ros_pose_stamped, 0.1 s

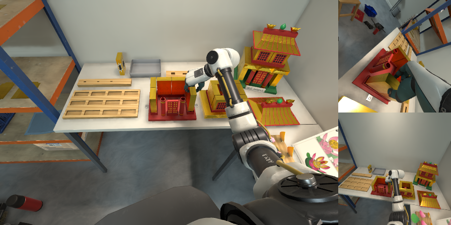R 552 -339 151, 24 -12 -96, 34 94 -3, 15, tips 15 25 124, 15 65 125, 6 44 66, -10 42 59, -22 41 53. Base. Camera 83 -32 692, 56 -23 -79, -36 -93 1
pose: {position: {x: 0.5524, y: -0.3386, z: 0.1513}, orientation: {x: 0.168, y: 0.976, z: -0.038, w: 0.131}}
gripper: {position: 0.0147}
thumb: {thumb_x: 0.0153, thumb_y: 0.0250, thumb_z: 0.1244}
index: {index_x: 0.0153, index_y: 0.0654, index_z: 0.1252}
middle: {middle_x: 0.0064, middle_y: 0.0440, middle_z: 0.0660}
ring: {ring_x: -0.0099, ring_y: 0.0416, ring_z: 0.0590}
little: {little_x: -0.0217, little_y: 0.0406, little_z: 0.0532}
base: {forward: 0.0000, left: 0.0000, turn_left: 0.000}

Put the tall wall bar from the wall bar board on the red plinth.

pose: {position: {x: 0.5527, y: -0.3383, z: 0.1454}, orientation: {x: 0.169, y: 0.976, z: -0.038, w: 0.131}}
gripper: {position: 0.0004}
thumb: {thumb_x: 0.0151, thumb_y: 0.0307, thumb_z: 0.1235}
index: {index_x: 0.0159, index_y: 0.0608, index_z: 0.1241}
middle: {middle_x: 0.0063, middle_y: 0.0440, middle_z: 0.0659}
ring: {ring_x: -0.0099, ring_y: 0.0417, ring_z: 0.0588}
little: {little_x: -0.0214, little_y: 0.0406, little_z: 0.0531}
